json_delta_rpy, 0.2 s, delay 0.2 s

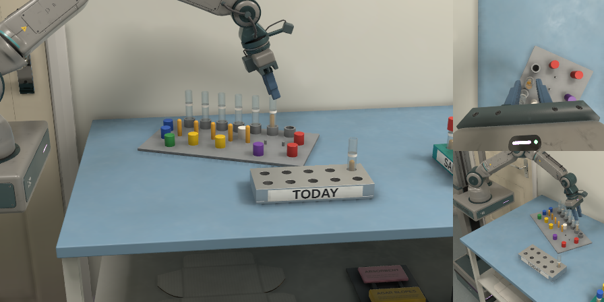R 742 218 973, 33 5 -94, 13 -99 -1, 32. Base. Camera 501 -1449 1492, 7 92 -38, 100 -8 -1

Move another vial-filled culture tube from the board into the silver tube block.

{"arm": {"position": {"x": 1.1, "y": 0.5, "z": -12.2}, "rotation": {"roll": -0.1, "pitch": -1.6, "yaw": 3.5}}}
